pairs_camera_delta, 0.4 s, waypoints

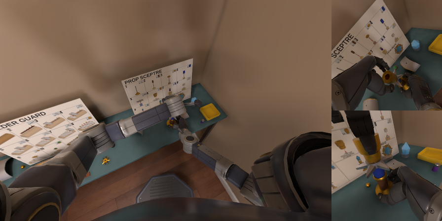R 43 81 846, -61 4 79, 53 -72 44, 29, tips 22 18 125, 18 77 125, 7 45 63, -10 42 56, -22 42 51. L 40 -1 720, 2 54 84, 12 84 -54, 46, tips 15 -16 125, 24 -77 125, 6 -77 126, -10 -41 66, -22 -39 59. Base. Camera 1572, 0 -54 -84

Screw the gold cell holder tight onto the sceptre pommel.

R: position x=+1 y=+7 z=+10 rotation rx=-1.3 ry=+0.3 rz=-0.6 grip=-15 thumb thumb_x=-6 thumb_y=+13 thumb_z=-2 index index_x=-1 index_y=-13 index_z=-2 middle middle_x=+0 middle_y=+0 middle_z=+0 ring ring_x=+0 ring_y=+0 ring_z=+0 little little_x=+1 little_y=-2 little_z=+1 | L: position x=-1 y=+1 z=+2 rotation rx=-0.7 ry=-20.9 rz=-31.2 grip=+1 thumb thumb_x=+0 thumb_y=+0 thumb_z=+0 index index_x=+0 index_y=+0 index_z=+0 middle middle_x=+1 middle_y=+0 middle_z=+0 ring ring_x=+0 ring_y=+0 ring_z=+0 little little_x=+0 little_y=+0 little_z=-1 | base forward=+0 left=+0 turn_left=+0.0
